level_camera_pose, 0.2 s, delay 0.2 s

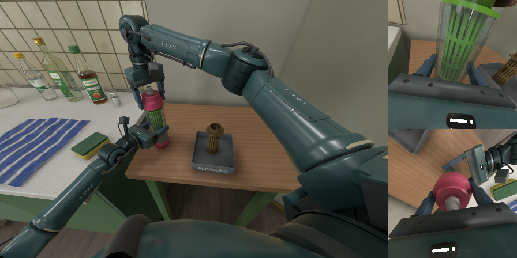R -153 237 430, 0 100 0, -67 0 -74, 81. L -151 357 437, 50 12 86, 86 -1 -50, 72. Base. Head -22 41. Camera 466, 0 66 76, 100 0 0
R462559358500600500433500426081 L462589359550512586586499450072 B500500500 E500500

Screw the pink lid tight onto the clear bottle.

R462565358500600500433500426076 L462589359550512586586499449066
